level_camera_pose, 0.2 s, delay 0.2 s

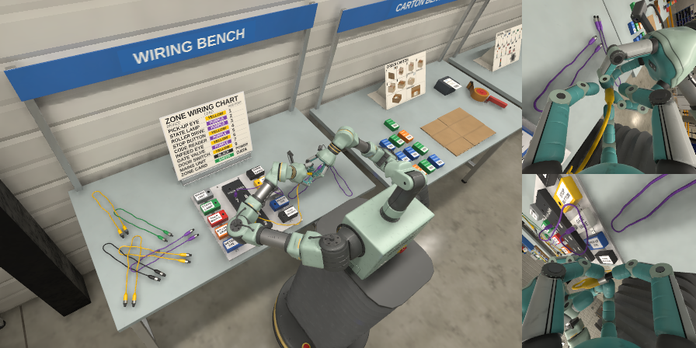R 344 1184 977, -52 77 -37, 81 32 -49, 13, tips 0 -16 131, 11 7 131, -13 7 131. L 324 1158 966, 67 57 48, 46 -82 33, 34, tips 0 25 146, 22 -13 147, -21 -12 146. Base. Camera 1332, 7 77 63, 100 -9 0
R586796494448577463581532451013t500500500i500500500m500500500 L581789491567557548546418533034t500500500i500500500m500500500 B500500500

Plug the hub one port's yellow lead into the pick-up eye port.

R586796494448577463581532451000t500510493i496497498m511489489 L581790491567557548546418533025t500496500i496503499m503502500
